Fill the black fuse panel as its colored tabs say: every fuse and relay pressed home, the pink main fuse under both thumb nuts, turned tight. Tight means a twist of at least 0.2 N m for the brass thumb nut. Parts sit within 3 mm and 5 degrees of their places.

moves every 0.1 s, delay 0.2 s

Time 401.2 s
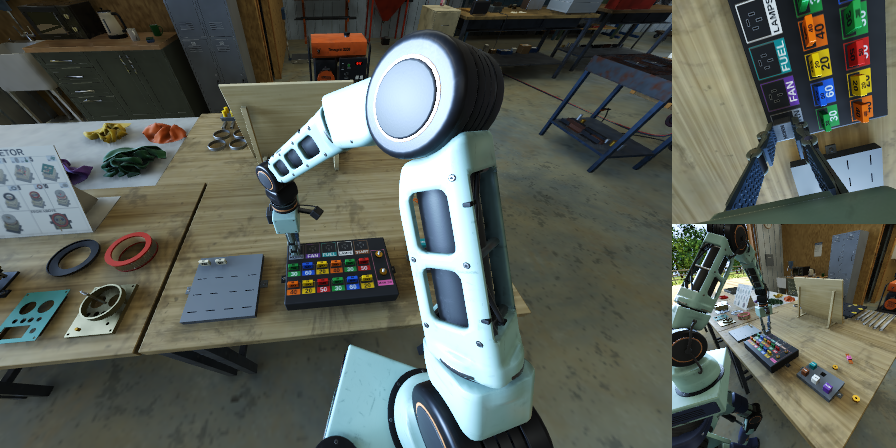C550 R466645350500600500510500400026e518521305

hold
R500500500500500500514
hold
hold
hold
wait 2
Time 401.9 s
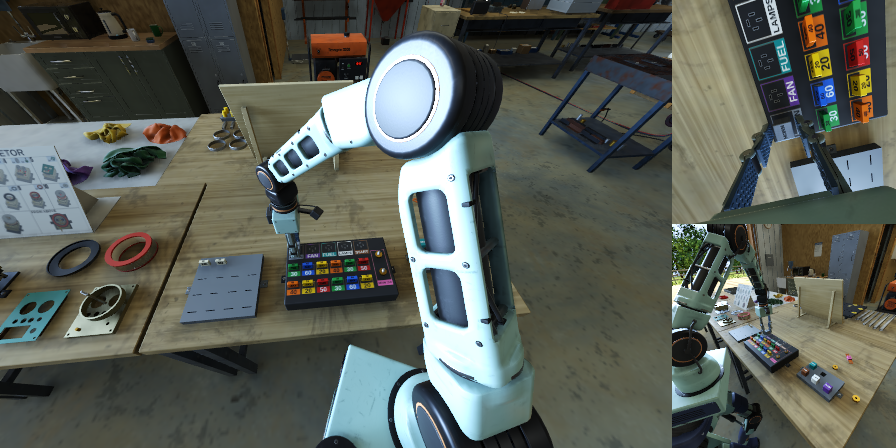C550 R466645350500600500510500400041e518521305

R501496500
R501486500
R509479499
R527480499
R543486500
R551494499
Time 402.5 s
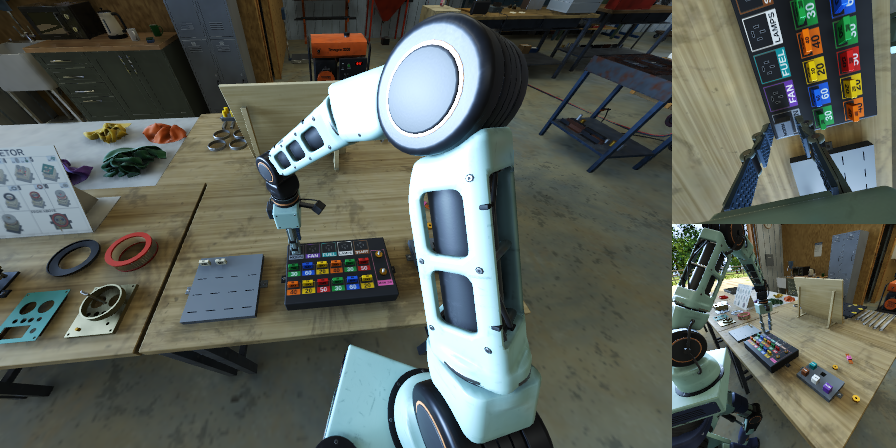C550 R469638350500600500510500400041e521518303

R554500498
R555502499
R555502499
R554502499
R555502499
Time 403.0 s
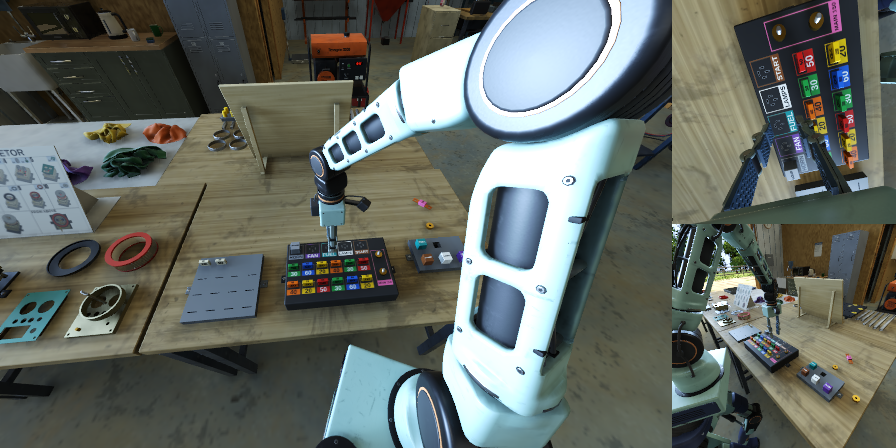C550 R497636349500600500510500400041e534511294

R554502499
R555502498
R554502498
R555503499
R556502499
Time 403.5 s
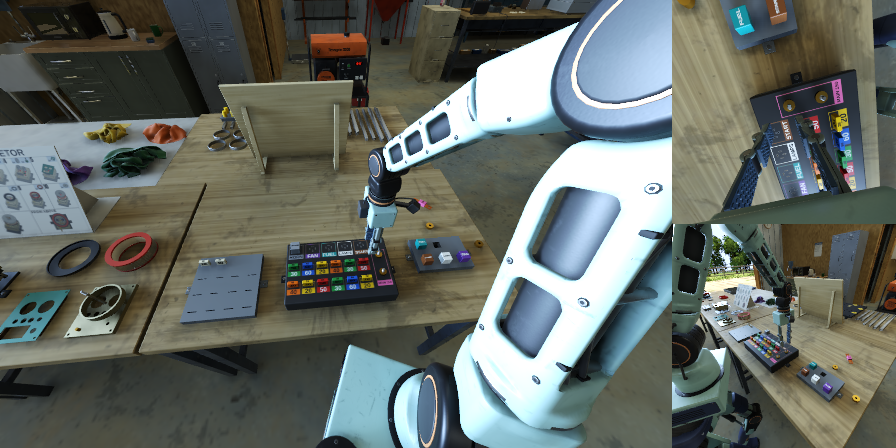C550 R527637348500600499510499400041e545508288

R556502498
R554502498
R554502499
R554502499500500499500
R554502498
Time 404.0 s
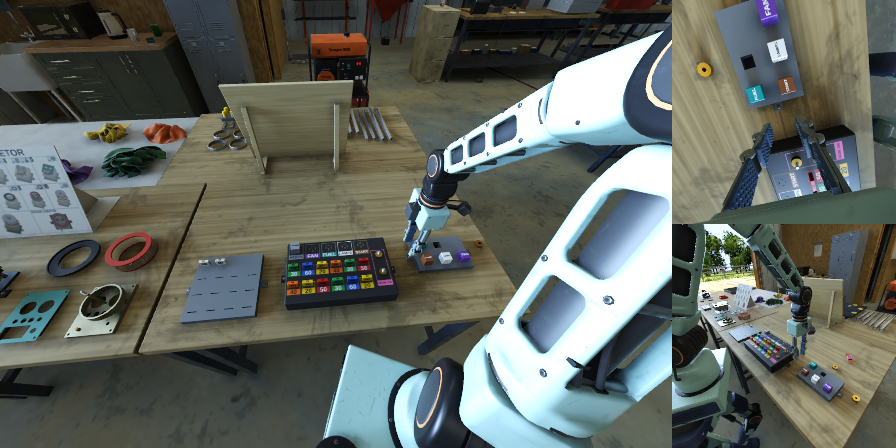C550 R557639347499600499510499400041e556508285

R555502498
R554504499
R554507499
R547513499
R533522499
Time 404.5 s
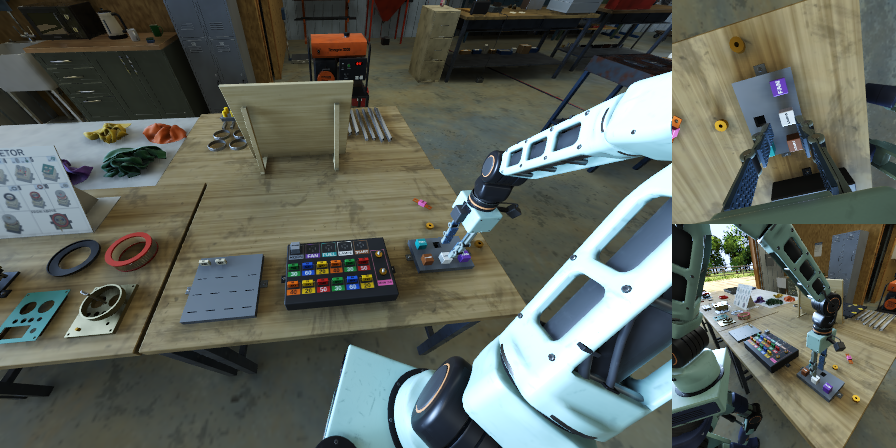C550 R587640347499600499510499400041e568511284

R519526500
R508522500
R501514500
hold
R499502500
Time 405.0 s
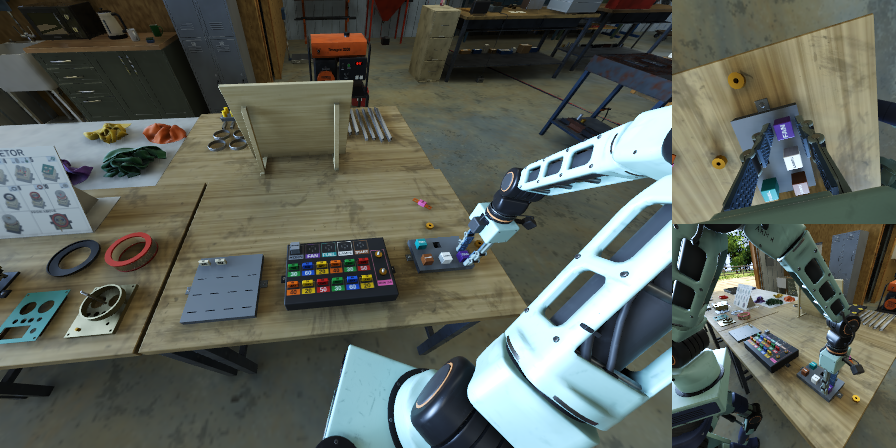C550 R600650346499600499510499400041e578519288

hold
hold
hold
R500500500500500500460
hold
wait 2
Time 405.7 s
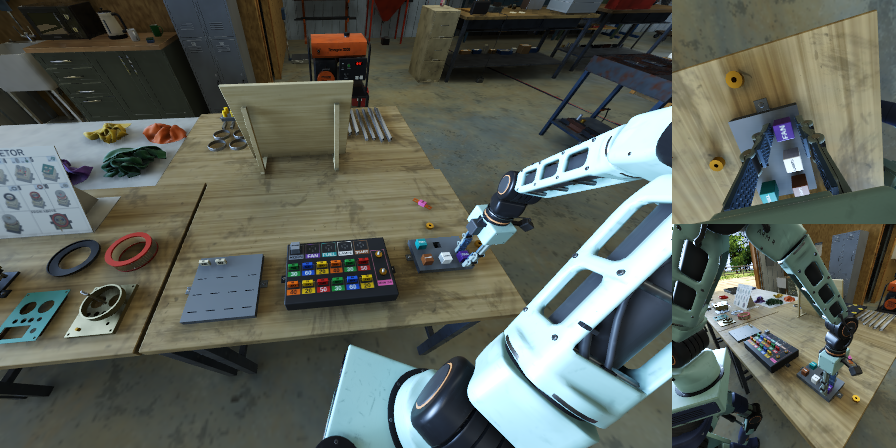C550 R599652346500600499510499400041e579519289

hold
hold
hold
hold
R500496500
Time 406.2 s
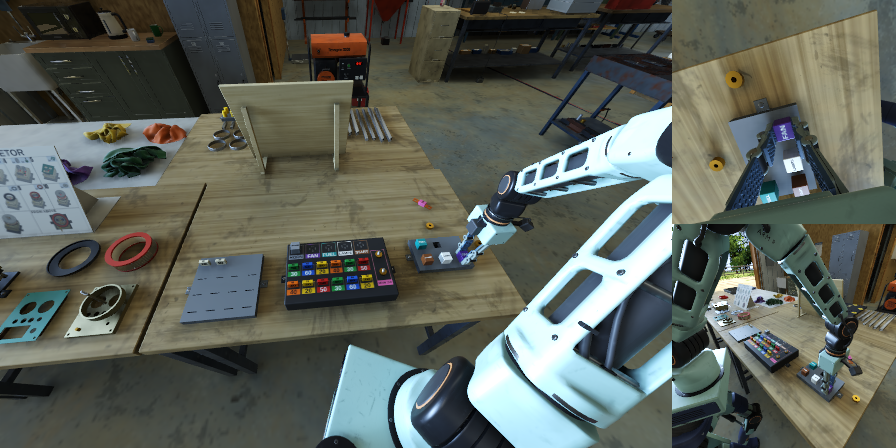C550 R599652346500600499510499400027e579519289

R500487500
R495476500
R482467501
R468467501
R455475502
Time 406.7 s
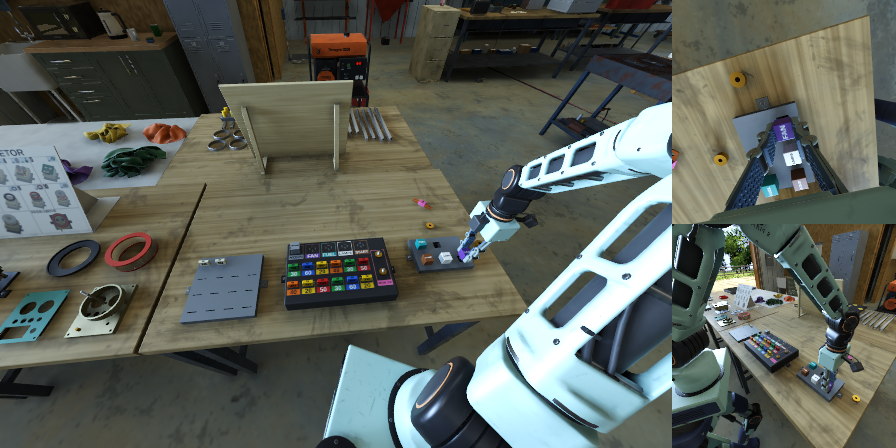C550 R599648346500600499510499400026e576516286

R448486503
R446493503
R444496502
R444497502
R445497503
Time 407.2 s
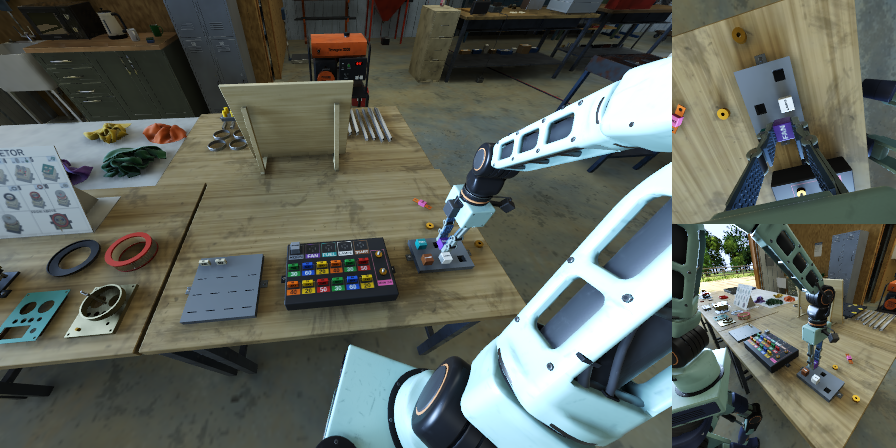C550 R575635347501600499510499400026e563508282

R445497503
R445497502
R445497502
R445497502
R445497502
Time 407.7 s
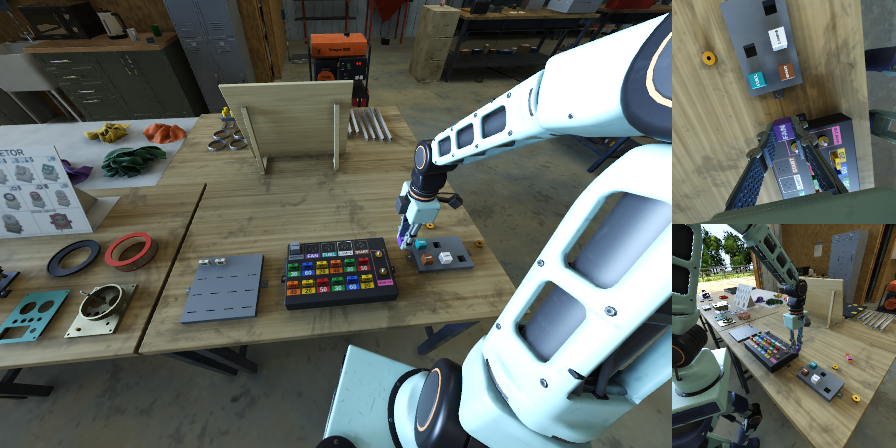C550 R545634348501600499510499400026e552506283

R444497502
R445497502
R445497503
R445497503
R446498502
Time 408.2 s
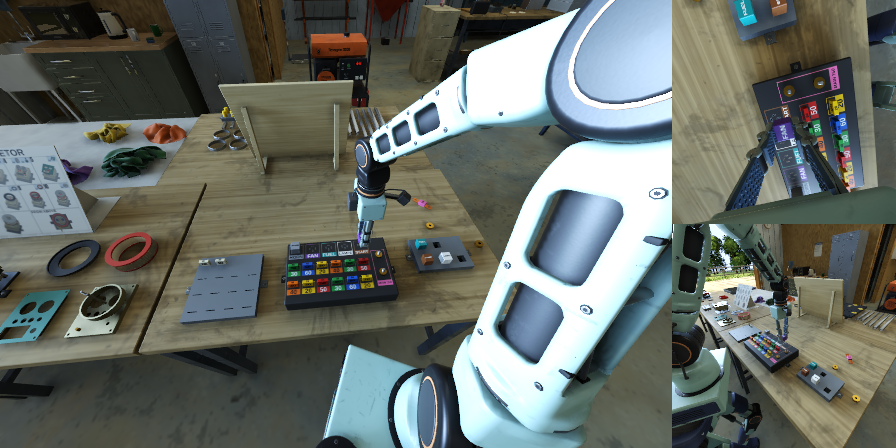C550 R515632350501600499510499400026e542507288

R445500501
R450506502
R462516502
R475522501
R489520500
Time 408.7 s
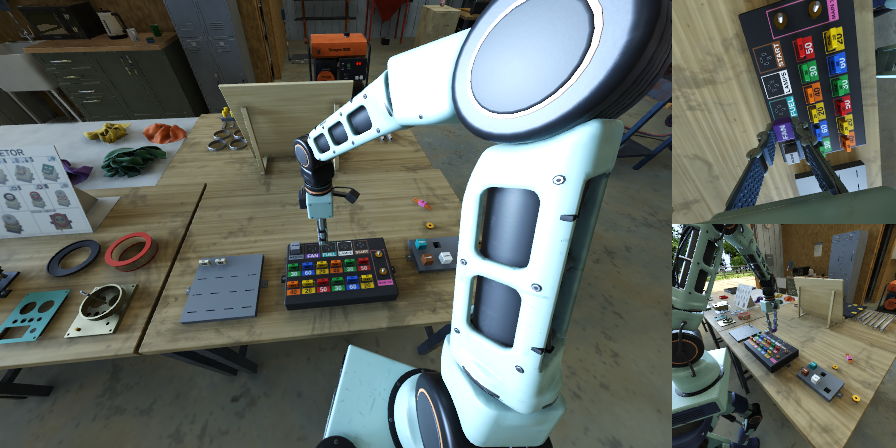C550 R488631351501600499510499400026e531512297

R498513500
R501506500
hold
R500501500
hold
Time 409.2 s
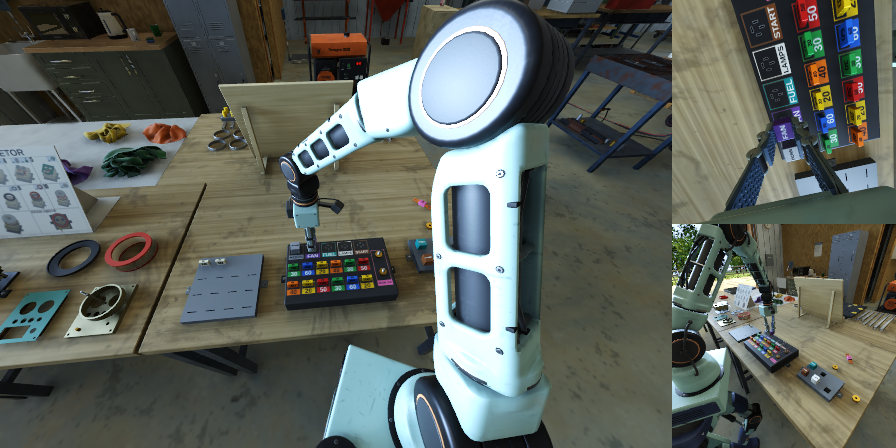C550 R479641351501600499510499400026e527517302

hold
hold
R500502500
R500505500
R500508500
R500510500
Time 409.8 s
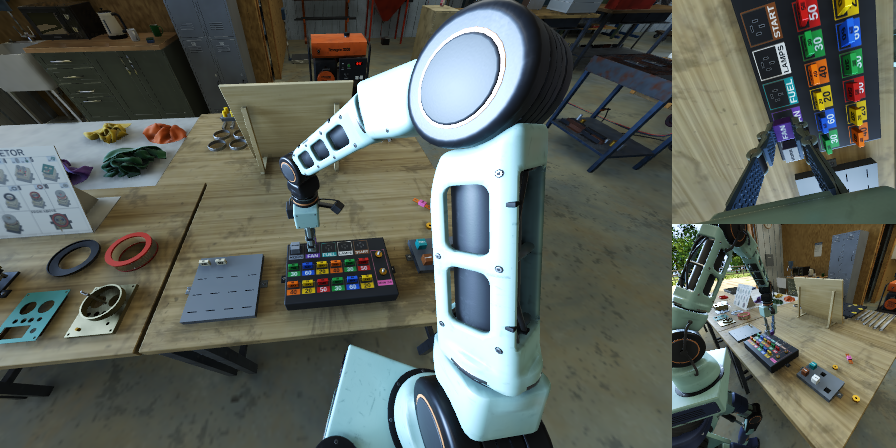C550 R479641351501600500510500400026e527517303

R501511500
R501514500
R501516500
R501518500
R501517500
